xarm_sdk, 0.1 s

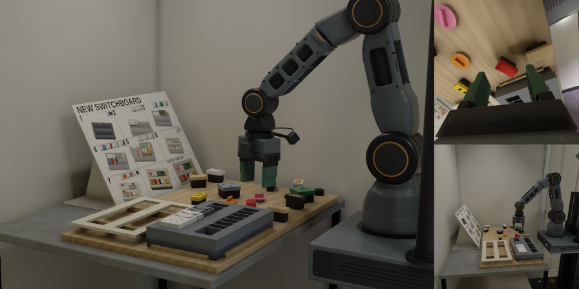R 393 10 107, 0 1 -100, -95 32 0, 63. Base. Camera -374 1537 504, 49 -85 -18, -86 -50 1
arm.set_servo_cartesian([393.4, 9.7, 106.6, -180.0, 0.6, -108.8])
arm.set_gripper_position(568)
base.move(0.0, 0.0, 0.0)

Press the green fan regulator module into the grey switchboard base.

arm.set_servo_cartesian([379.5, -51.1, 106.0, -179.8, 0.1, -114.8])
base.move(0.1, 0.0, 0.0)
